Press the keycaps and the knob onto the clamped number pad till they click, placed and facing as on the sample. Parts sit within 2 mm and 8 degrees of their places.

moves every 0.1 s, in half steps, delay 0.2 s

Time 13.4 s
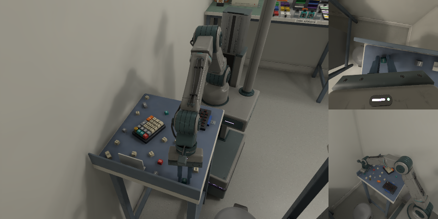C542 R509677350496595469401500512015e535590447

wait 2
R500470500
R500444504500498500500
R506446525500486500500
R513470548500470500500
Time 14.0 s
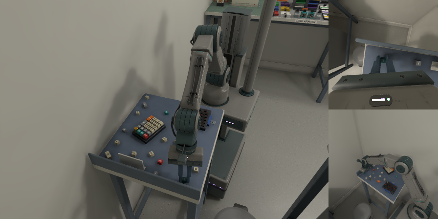C542 R509673350496595469401500512014e535589448

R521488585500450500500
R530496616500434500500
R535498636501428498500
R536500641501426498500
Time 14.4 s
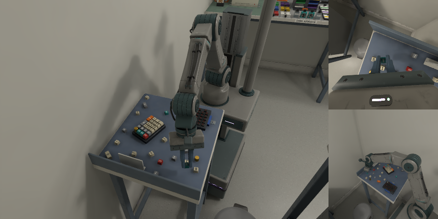C542 R512668363504595469401499485014e535583458

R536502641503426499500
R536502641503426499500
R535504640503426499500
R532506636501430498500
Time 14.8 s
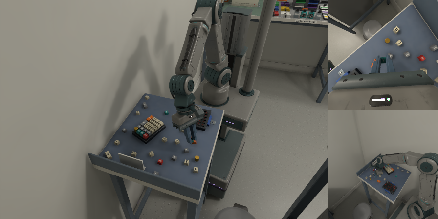C542 R519667392519595476422499437014e538574478

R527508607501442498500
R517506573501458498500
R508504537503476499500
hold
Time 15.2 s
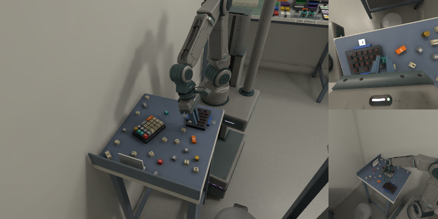C542 R525669417528595486458499409014e549570490

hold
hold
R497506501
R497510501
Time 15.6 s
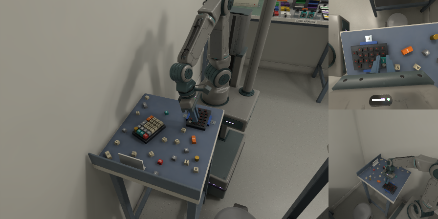C542 R526669420529595489464500407014e551569491

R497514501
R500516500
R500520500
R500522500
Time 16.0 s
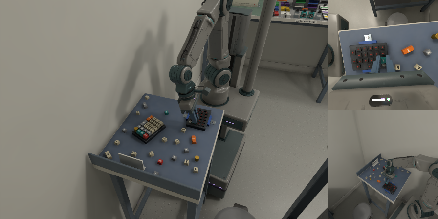C542 R526671420529595489464500407014e550569490

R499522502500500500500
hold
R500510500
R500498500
